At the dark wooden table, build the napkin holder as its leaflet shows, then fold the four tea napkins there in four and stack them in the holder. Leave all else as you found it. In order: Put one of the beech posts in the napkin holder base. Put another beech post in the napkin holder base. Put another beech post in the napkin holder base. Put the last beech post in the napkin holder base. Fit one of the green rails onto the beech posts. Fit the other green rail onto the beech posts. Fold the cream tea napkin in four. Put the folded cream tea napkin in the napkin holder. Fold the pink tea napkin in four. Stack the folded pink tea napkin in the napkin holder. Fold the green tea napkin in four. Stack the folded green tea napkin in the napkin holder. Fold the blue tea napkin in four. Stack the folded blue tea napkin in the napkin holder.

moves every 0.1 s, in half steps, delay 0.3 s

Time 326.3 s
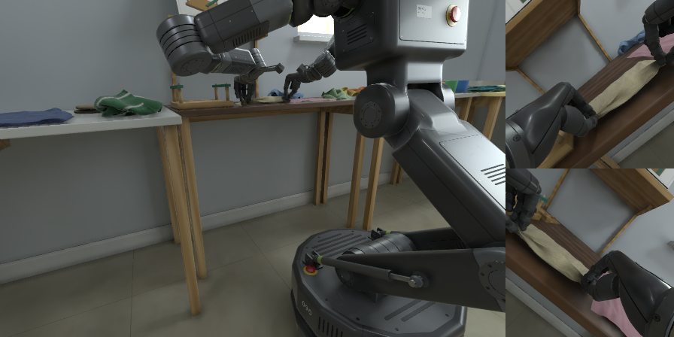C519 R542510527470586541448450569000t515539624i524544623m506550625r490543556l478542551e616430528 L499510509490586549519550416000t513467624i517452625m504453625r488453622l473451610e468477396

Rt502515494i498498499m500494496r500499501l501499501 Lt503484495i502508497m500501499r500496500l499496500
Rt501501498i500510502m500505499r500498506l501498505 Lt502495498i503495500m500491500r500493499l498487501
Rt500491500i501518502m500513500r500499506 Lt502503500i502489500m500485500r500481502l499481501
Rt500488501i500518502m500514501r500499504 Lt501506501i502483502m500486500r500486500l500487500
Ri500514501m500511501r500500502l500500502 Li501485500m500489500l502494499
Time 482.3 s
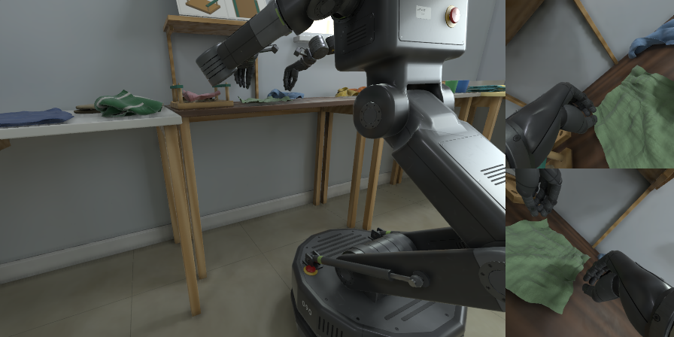C519 R549501557483596522440473575003t515538624i521556626m504556625r487557622l472559609e650449535 L497496548490596527531528409004t515462624i521443626m504443625r487443622l472441609e478482444

hold
hold
L501498498
hold
hold
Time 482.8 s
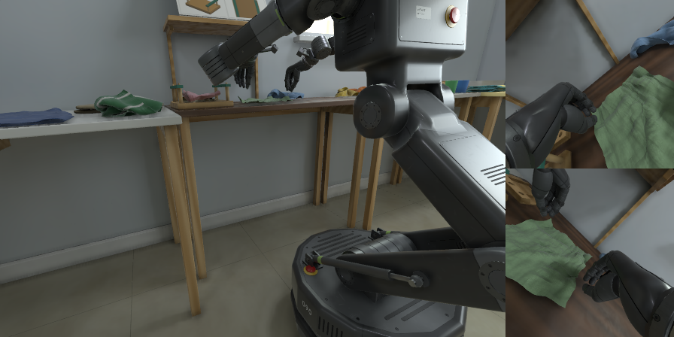C519 R549501555482596521439472574003t515538624i521556626m504556625r487557622l472559609e652450535 L497496549491596526532527409004t515462624i521443626m504443625r487443622l472441609e479482446

R498502495 L500504504500496500500
R497506489 L500512512500492500500
R494514481 L503522520500486500500
R494516478 L502528526502484501500
R490520476 L503532529502482501500
R491522479 L501532528502482501500
R493524483 L502534522500484500500e522510523
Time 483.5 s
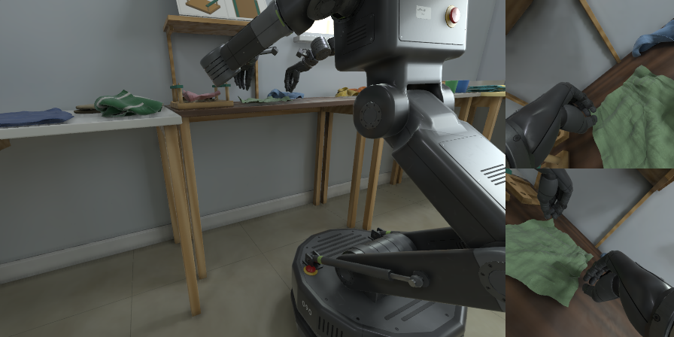C519 R549503554482596521439472574003t515538624i521556626m504556625r487557622l472559609e651450535 L497499551490596525536527411004t515462624i521443626m504443625r487443622l472441609e481483448

R496526486 L500536516500488500500e516508516
R498524492 L499532511
R498518495 L499524506500496500500
L500514500
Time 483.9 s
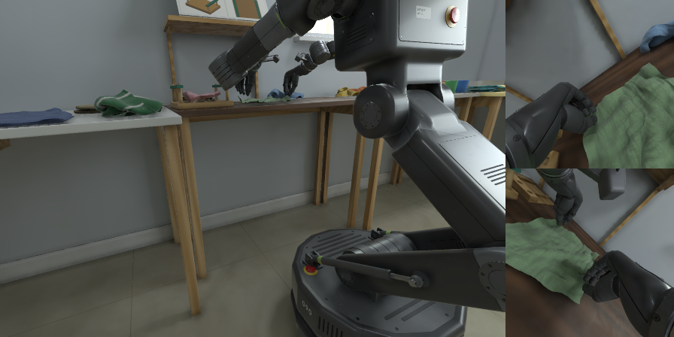C519 R547507550483596521439472574003t515538624i521556626m504556625r487557622l472559609e648453535 L497506557487596524546528415004t515463624i521443626m504443625r487443622l472441609e486486453

R501502498 L501504498
hold
hold
hold
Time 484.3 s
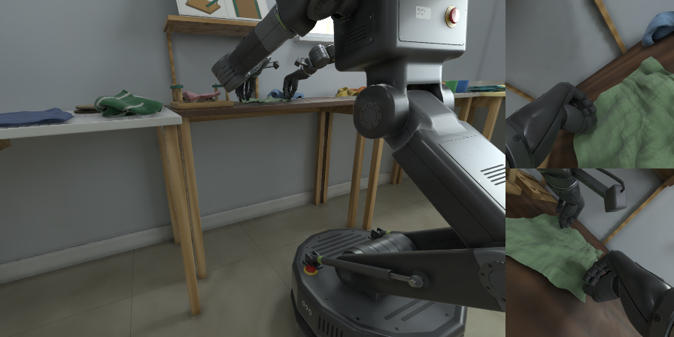C519 R546511549482596521439472574003t515538624i521556626m504556625r487557622l472559609e647456535 L496511558486596523549527417004t515463624i521443626m504443625r487443622l472441609e487487454

R501502498 L501502498
R501508498 L501504498
R501512498 L501508498
R501510498 L501506498
hold
Rt501498501
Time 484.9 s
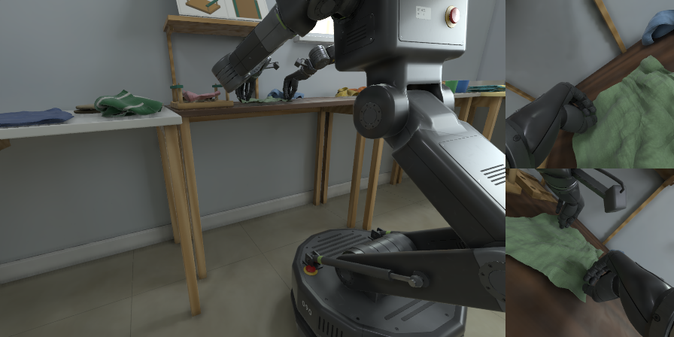C519 R546512549482596521439472574003t515538624i521556626m504556625r487557622l472559609e647457535 L497512558486596523549527417004t515463624i521443626m504443625r487443622l472441609e488488453

hold
Rt501497501
hold
Rt501496501
Lt500501500
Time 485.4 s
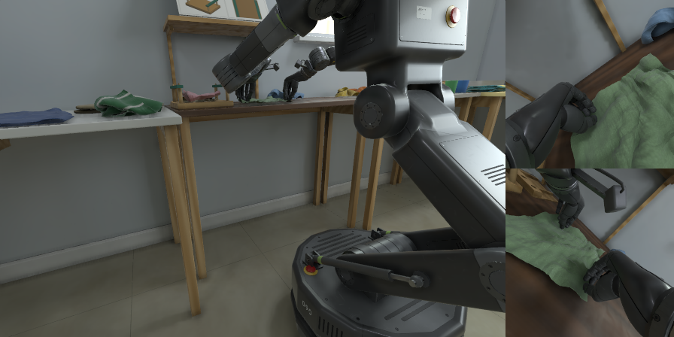C519 R546513549482596521439472574002t514539624i521556626m504556625r487557622l472559609e647457535 L497513558486596523549527417004t515462624i521443626m504443625r487443622l472441609e488488453

hold
Rt502495502
L502498501e495490502
Le482470504
R501506498498500499500t502495501 Le472450505
Le469442503
Rt502494501 Lt500501501e472440505
Le477440508
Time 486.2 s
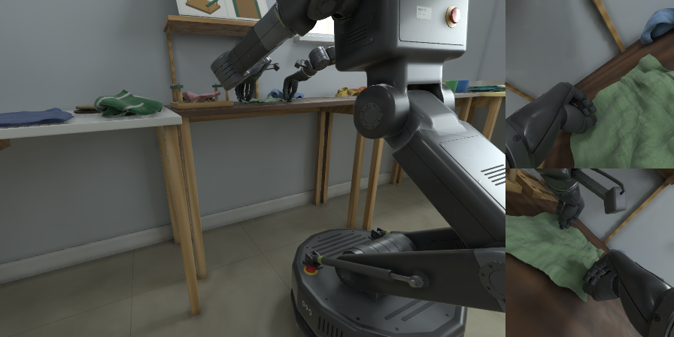C519 R546513549482596521439472574003t515539624i521556626m504556625r487557622l472559609e647457535 L497513559486596523549527417004t515462624i521443626m504443625r487443622l472441609e487486454

Rt502494502 Lt500502501e482438508
Le485438510
Rt502494502 Le488438509
Le493448510
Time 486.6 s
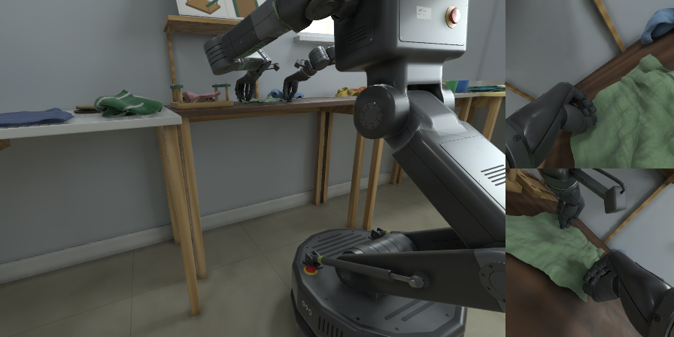C519 R546513549482596521439473574003t515538624i521556626m504556625r487557622l472559609e647457535 L497513559486596524549528417004t515462625i521443626m504443625r487443622l472441609e481475455

Rt502493502
hold
L501500498
hold
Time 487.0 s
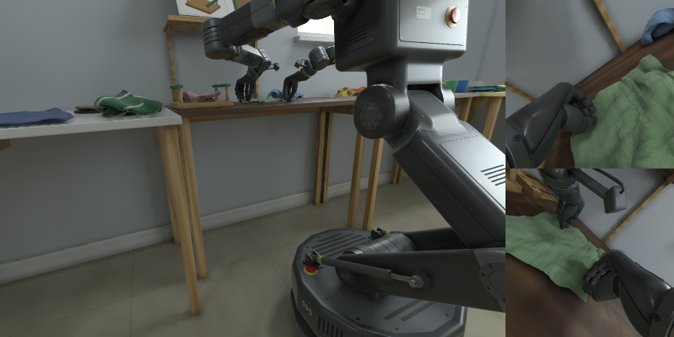C519 R546513549482596521439473574003t515538624i521556626m504556625r487557622l472559609e647457535 L497513559486596524549527417004t515462625i521443626m504443625r487443622l472441609e479464456

Rt502493501
Rt502492501
L496500500
L487500502t499503500
L477500504
L471500507
L466500509
Rt502493503 L466500509
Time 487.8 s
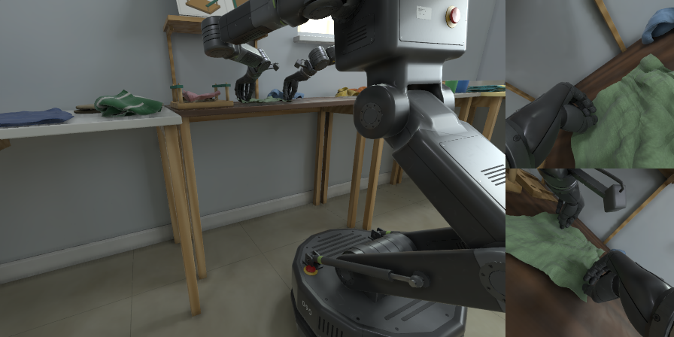C519 R546513549482596521439473574004t515537624i521556626m504556625r487557622l472559609e647457535 L496513559486596523549527417005t516463625i521443626m504443625r487443622l472441609e478462456

L466500509
Rt502492502 L466500509t498501500
L466500509e498494499
L464500508t498500500
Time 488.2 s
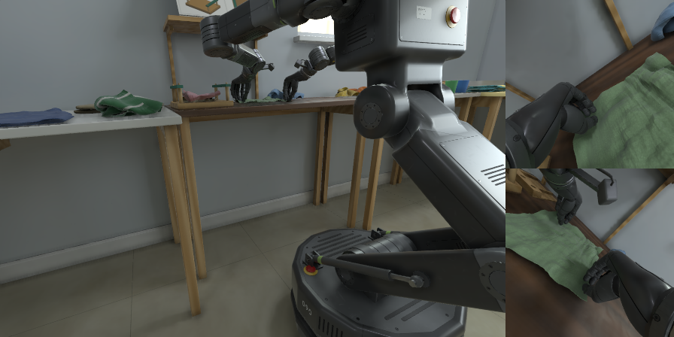C519 R546513549482596521439473574004t515537624i521556626m504556625r487557622l472559609e647457535 L490513560486596523549527417006t516464624i521443626m504443625r487443622l472441609e478462456

L466500509
L464500508
Rt501492502 L464500508
L464500508
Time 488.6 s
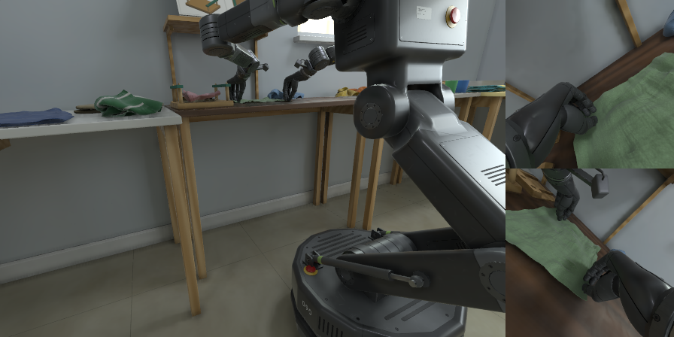C519 R546513549482596521439473574004t515537624i521556626m504556625r487557622l472559609e647457535 L484513562486596523549527417006t515464624i521443626m504443625r487443622l472441609e477461455

Rt500492502 L471500507t498499501
L477500505t498499500
L487500502t498499500
Rt499492502
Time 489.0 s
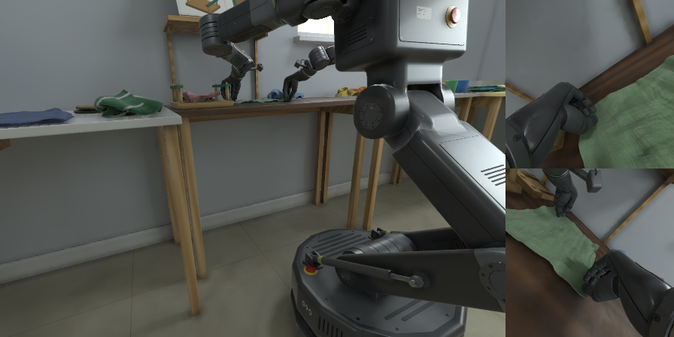C519 R546513549482596521439473574004t516537624i521556626m504556625r487557622l472559609e647457535 L478513564486596523549527417006t516464624i521443626m504443625r487443622l472441609e477461455

hold
Rt499492502
hold
Rt499492502
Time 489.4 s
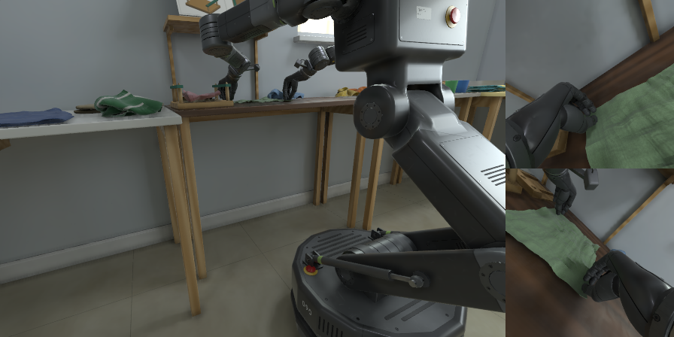C519 R546513549482596521439473574004t516537624i521556626m504556625r487557622l472559609e647457535 L475513564486596523549527417005t515463625i521443626m504443625r487443622l472441609e478461455

R503502499 L500494500
R503494499t498492502 L500486500
R503480499t498492501 L500472500
R504464497 L503458499502500501500t501500500
R504464497t500501499 L504462497
R502476496t501506499 L504478497
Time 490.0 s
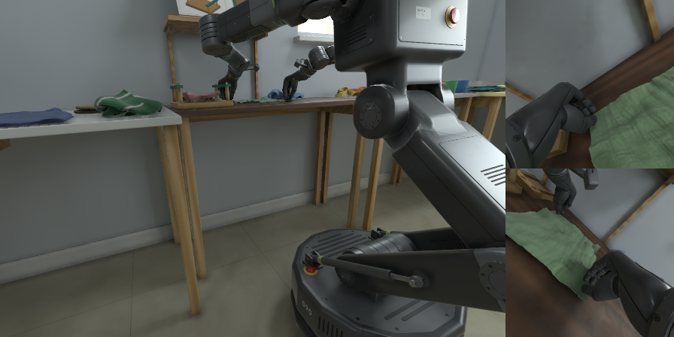C519 R546512549483596520439473574007t515534626i521556626m504556625r487557622l472559609e647457535 L474512564486596523549527417005t514463625i521443626m504443625r487443622l472441609e477461455

Rt501506499
hold
Rt500502499
hold
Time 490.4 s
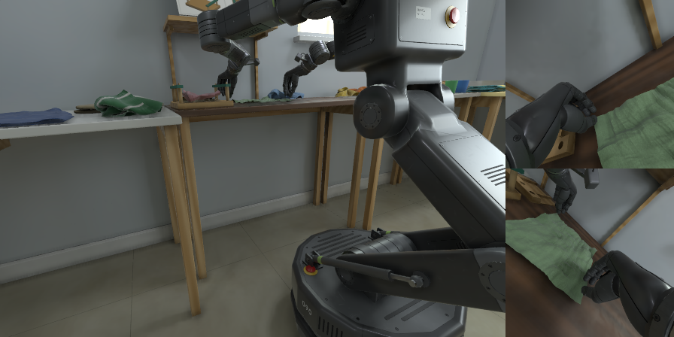C519 R546507549483596521439473574007t515534625i521556626m504556625r487557622l472559609e647454535 L475506564486596524549528417004t515463625i521443626m504443625r487443622l472441609e477459455

Rt500501500
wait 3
R497492505498500499500t500497500i500504500m500504500r500504500l500503500 L507490492496504498500t500504500i500497500m500497500r500497500l500497500
R494482511496500495500t500491500i500509500m500509500r500509500l500508500 L515480485495506497500t500509500i500491500m500491500r500491500l500492500e494482494
R487468520492498493500t500486500i500514500m500514500r501509500l499513500 L522468476491512495500t500514500i500486500m500486500r501491499l500490500e490472490
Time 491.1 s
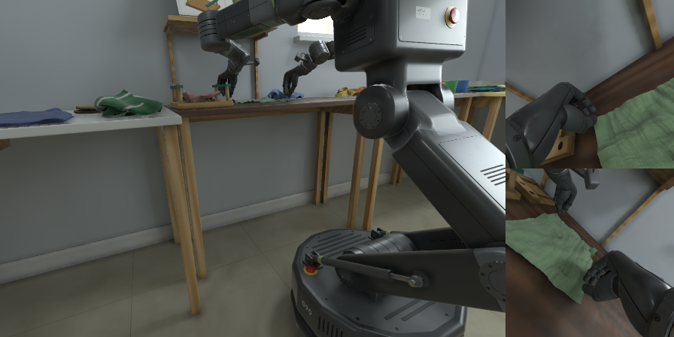C519 R546507549483596521439473574004t515537625i521556626m504556625r487557622l472559609e647454535 L475506564486596524549528417004t515463625i521443626m504443625r487443622l472441609e477459455

R480462523491498491500t500483500i500517500m500516500r500512500l499516500 L528466470488514493500t500517500i500483500m500485500r501489500l499484500
R474466531490496490500t500487500i500513500m500513500r500511500l500513500 L532472463483516493500t500513500i500487500m500487500r500486500l500487500
R469476536488496489500r500511500l501508500 L535480460483516493500l501491500
R465490540486496488500l501503500 L537490457483518493500m500497500
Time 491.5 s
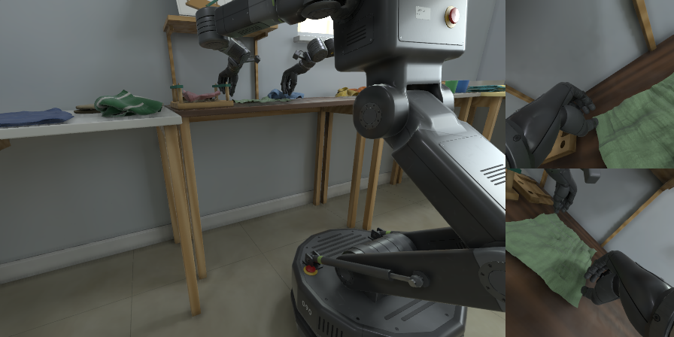C519 R545505551485597518438477575021t515529625i521565626m504565625r488564622l472567609e646451536 L477504562488597522546525415021t515471625i521435626m504435625r487436622l472433609e475456454

R463498539488496489500r500503500 L536496456483516493500
R463502539487496491500t500499500 L538502455483516493500
R466504536489496492500 L535504457485514494500
R471504532490496493500 L532504463487514495500
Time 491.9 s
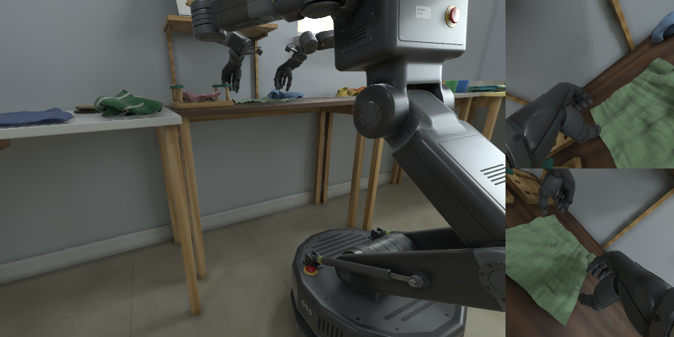C519 R540500557492599510435487575046t515517625i521578626m504578625r488577622l472580609e639446535 L483500555494599512538514408046t515483625i521422626m504422625r488422622l472420609e473452450

R479502523494496494500 L522504471490510497500e496492495
R489500512 L513500484
hold
L505496498498500499500
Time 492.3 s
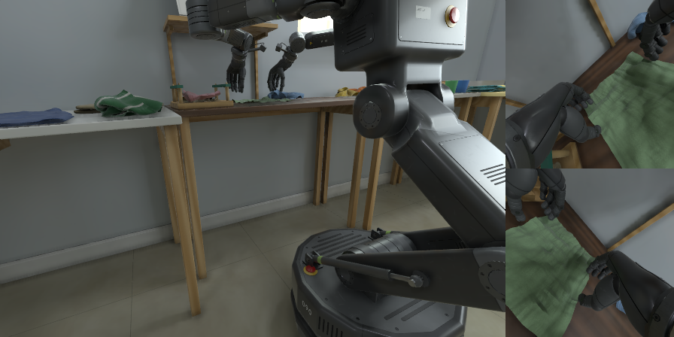C519 R533501564499600502432498573047t515516625i521578626m504578625r488578622l472580609e629446534 L490501547499600503529503404047t515484625i521422626m504422625r488422622l473420609e471451447

R504496497500500500500
R503498499
hold
hold
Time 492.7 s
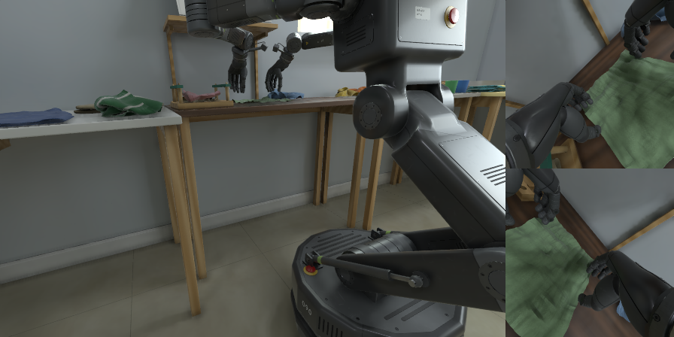C519 R531502566500600500431500573047t515516625i521578626m504578625r488578622l472580609e626446533 L491501545500600500527500404047t515484625i521422626m504422625r488422622l473420609e471450446

hold
R504504497 L502504496
R503512495500502500500 L503512495500502500500
R505522491 L504524493
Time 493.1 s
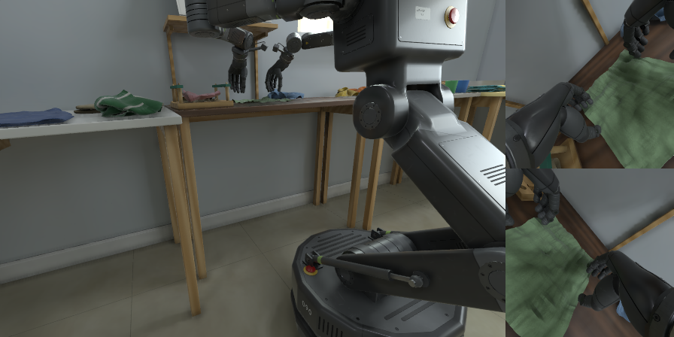C519 R531502566500600500431500573047t515516625i521578626m504578625r488578622l472580609e626446533 L491501545500600500527500404047t515484625i521422626m504422625r488422622l473420609e471450446

R503528490500502500500 L505530491
R505526491500502500500 L505528491500502500500
R504520493 L504520493
L503510495
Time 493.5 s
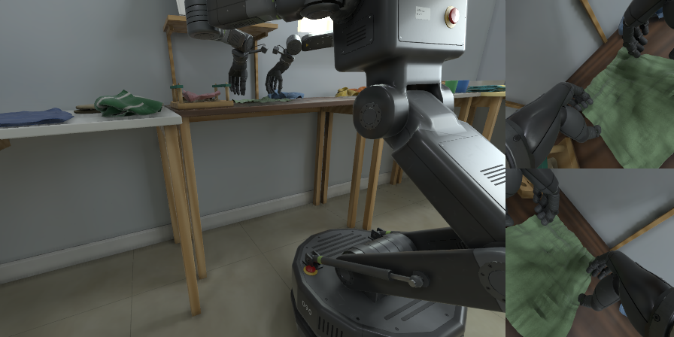C519 R531505565500600500432500573047t515516625i521578626m504578625r488578622l472580609e626447533 L492505544500600500526500403047t515484625i521422626m504422625r488422622l473420609e470451446

hold
R503498499
hold
hold
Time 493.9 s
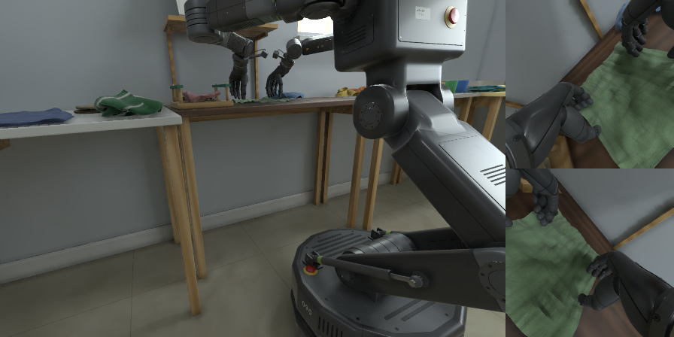C519 R532508564500600500433500574047t515516625i521578626m504578625r488578622l472580609e626449533 L492509543500600500525499403047t515484625i521422626m504422625r488422622l473420609e470454445

R501504498 L502502501
R501516498 L502512501
R501526498498500499500 L503524499499500502500
R502530501 L503528499
R502524501 L503524499
R503516499 L503516499
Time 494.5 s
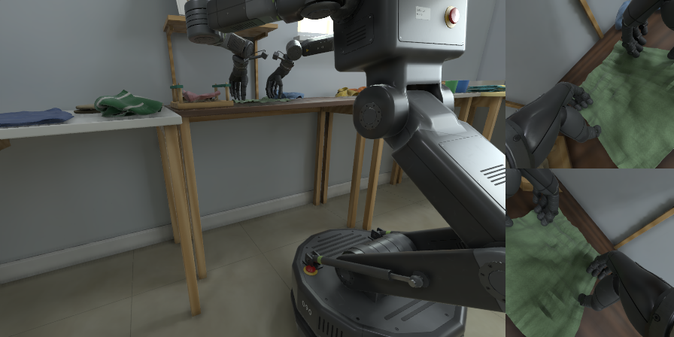C519 R531511564500600500433500574047t515516625i521578626m504578625r488578622l472580609e626450533 L492510543500600500525500403047t515484625i521422626m504422625r488422622l473420609e470454445

R504514497 L502512496
R503512499
R503510499
L503510499t501501500
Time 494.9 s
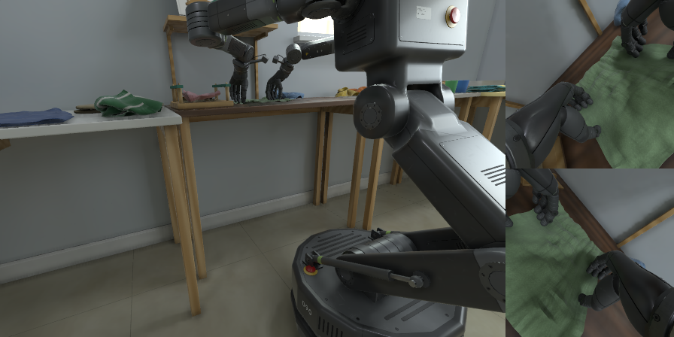C519 R531513564500600500433500574046t515516624i521578626m504578625r488578622l472580609e625452533 L492513543500600500525500403046t514484625i521422626m504423625r488422622l473420609e471456445

Lm500499500
R503508499i501501500 L501508498
L502508496
Rm500501501
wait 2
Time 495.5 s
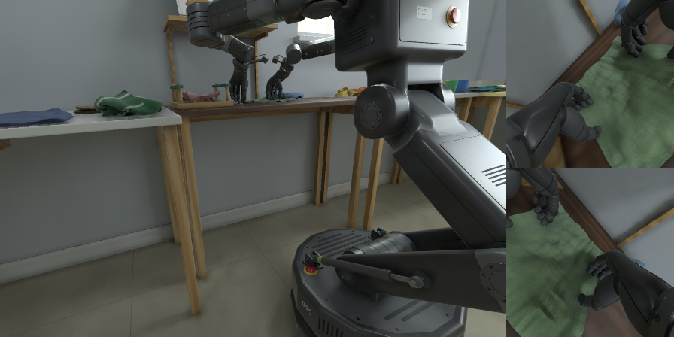C519 R531513564500600500433500574046t515516624i521577625m504577625r488578622l472580609e625452533 L492513543500600500525500403047t515484624i521423625m504422625r488422622l473420609e471456446

R504506497t500505500i500495500m500496501r500495500l500496500 Lt501495500i500505500m500504500r500505500l500504500
hold
Rt500505500i500495500m500495500r500495500l500496500 Lt500495500i500505500m500505500r500505500l500504500
R505508498t500505500i500495500m500495500r500495500l500496500 Lt500495500i500505500m500505500r500505500l500504500
Ri500495500m500495500r500495500l500496500 Li500505500r500505500l500504500
Rt500505500i500495500m500495500r500495500l500495500 Lt500495500i500505500m500505500r500505500l500504500
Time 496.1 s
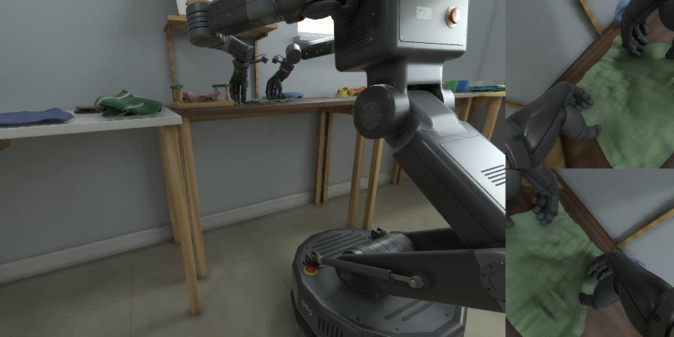C519 R531513564500600500433500574040t515518625i521573625m504574625r488574622l472577609e625452533 L492513543500600500525500403042t515482624i521426625m504426625r488426622l473423609e471456445

Rt500506500i500495500m500495500r500495500l500495500 Lt500495500i500506500m500504500r500505500l500505500
Rt500506500i500495500m500495500r500495500l501495500 Lt500495500i500506500m500505500r500505500l500505500
Rt500507499i500495500m500495500r500495500l501494500 Lt500494500i500506500m500505500r500505500l500505500
Rt500507499i500494500m500495500r500495500l500494500 Lt501494500i500506500m500505500r500505500l500505500
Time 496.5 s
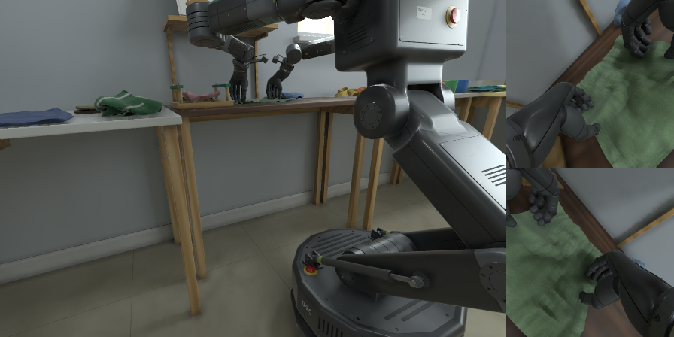C519 R531513564500600499433501574032t515521625i521568625m504568625r488568622l472571609e625452533 L492513543500600500525500403034t515479625i521430626m504431625r488432622l472428609e471456445

Rt500507500i500494500m500495500r500495500l500495500 Lt501494500i500506500m500505500r500505500l500505500
Ri500494500m500495500r500495500l500494500 Lt500493499i500507499m500505500r500506500l500505500
Rt500505500i500494500m500495500r500495500l500494500 Lt500493499i500507499m500505500r500506500l500506500
Rt501506500i500494500m500495500r500495500l500494500 Lt500494500i500506500m500505500r500506500l500506500
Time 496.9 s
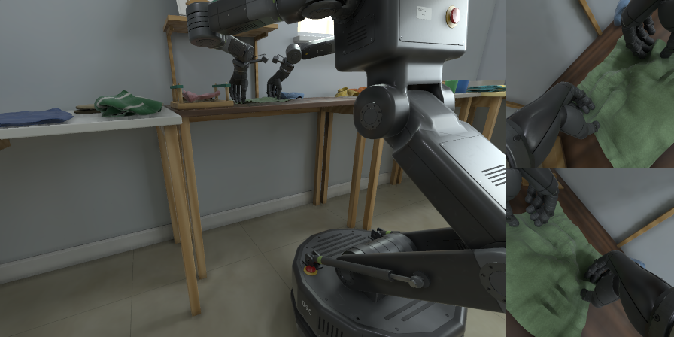C519 R531513564500600500433501574019t515528624i521562626m504562625r488561622l472564609e625452533 L492513543500600500525500403022t515474625i521437626m504438625r488439622l472435609e471456446

Rt501507500i500494500m500495500r500495500l500494500 Li500505500m500505500r500506500l500506500
R503508499t500506500i500494500m500495500r500494500l500494500 Lt500496500i500505500m500505500r500506500l500506500
Rt500507500i500493499m500495500r500494500l500494500 Lt500494500i500506500m500505500r500506500l500506500
Rt500503499m500494500r500495500l500495500 Lt500494500i500506500m500505500l501506500
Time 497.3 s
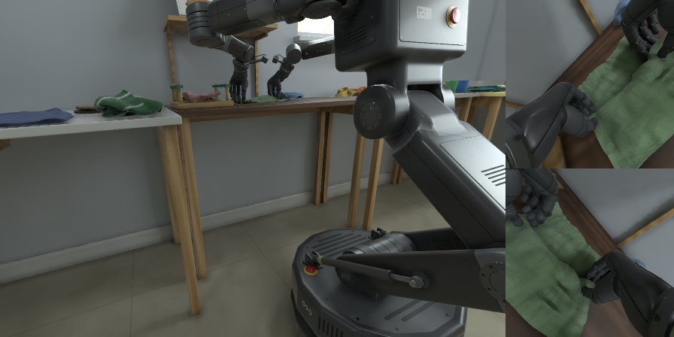C519 R531513564500600499433501574007t515533625i521555626m504556625r488555622l472557610e625452533 L492513543500600500525500403009t515467624i521444626m504444625r487446622l472442609e471456446

Rm500494500 Lt500493500i500506499m500505500
Rt501511497i499496498m500498498 L501510498t501493498m500502499
Rt502520494i499492497m500498498 Lt502483495i499510497m500505498
Rt503527491i498489496m500496497 Lt503475490i498514494m500507496
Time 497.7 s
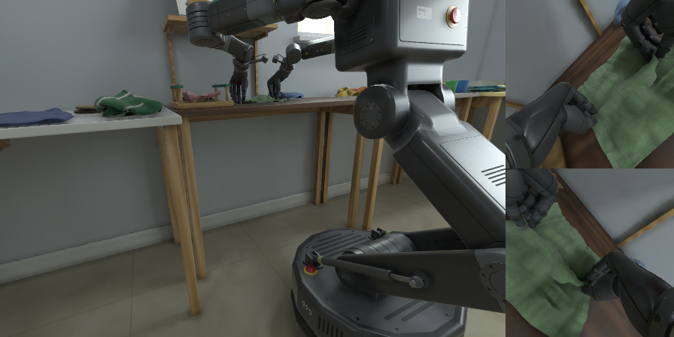C519 R531513564500600499433501574001t515534626i522550625m504550626r488548622l472550610e625452533 L492513543500600500525500403002t514465625i521448626m504449626r487453622l472450610e471456446

Rt503527490i498487495 L501508498t503473490i498515494
Lm501506497
Rm501494497 L501508498
Lt505476490
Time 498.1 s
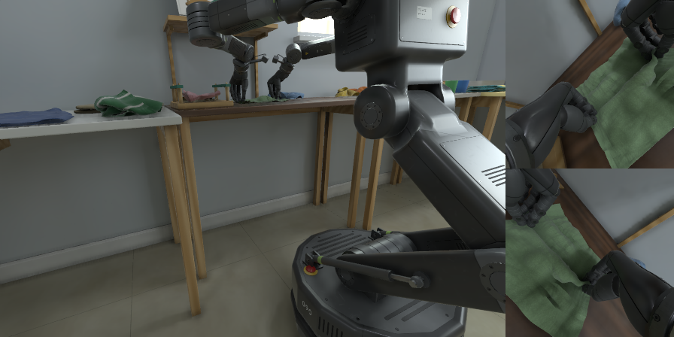C519 R531513564500600499433501574000t514536625i521550625m503551625r488547622l472549610e625452533 L492513543500600500525500403000t513463625i520452625m503452625r487453622l473451610e471456446

Lm501506497
hold
hold
L501510498
hold
L501508498
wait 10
L501496498t504480492i500509496m500503498r500497500l499498500
L501492498t503497498i502494501m500490501r499488501l497487502
L500484500t502516500i502479502m500478501r499477502l498475501
L501478503t503522500i501475501m500474501r500478500l501475499
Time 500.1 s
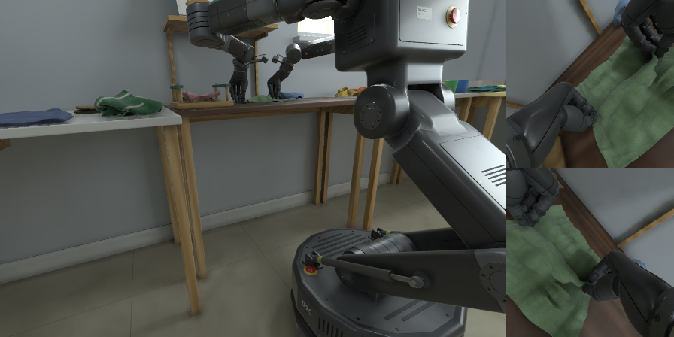C519 R531513564500600499433501574000t514536625i520550626m504551626r488547622l472549610e625452533 L492513543500600500525500403000t513461625i519452625m504451625r487453622l473451610e471456446

L500474504t502522500i500476498m500483499r501486499l502486499
L501478507t501511500m500491499r501491498l502491499
L499486506i500494500r500493499
hold
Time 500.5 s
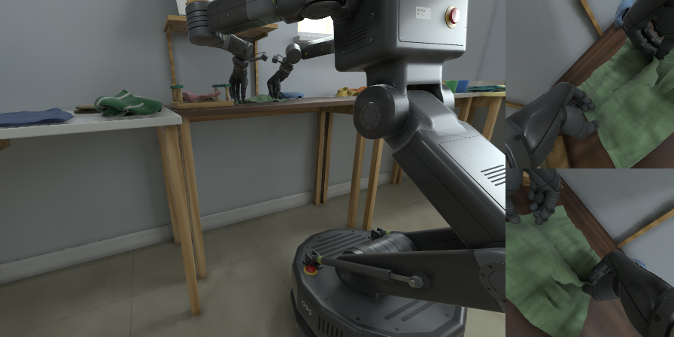C519 R531513564501600499433501574000t514536625i520550626m504551626r488547622l472549610e625452533 L492511543500600499525499403033t515478625i521432626m504428626r487430623l471426610e471456446

Lr500498500
hold
hold
hold
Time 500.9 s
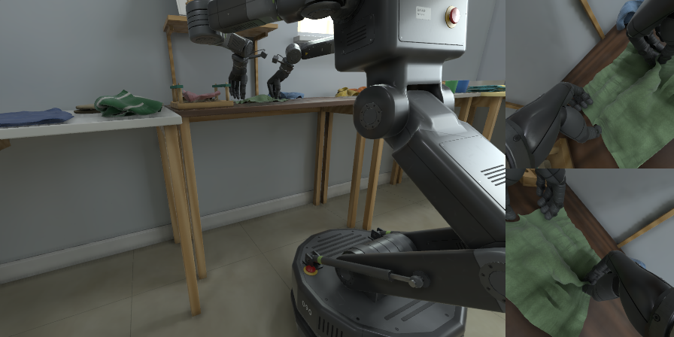C519 R531513564501600499433501574000t514536625i520550626m504551626r488547622l472549610e625452533 L491509544500600499525499403047t515485625i521422626m504422625r487422622l473420610e471454446

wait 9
L502500501
hold
hold
hold
L507498504500502500500
L511496508
L514496512500504500500
L515496510
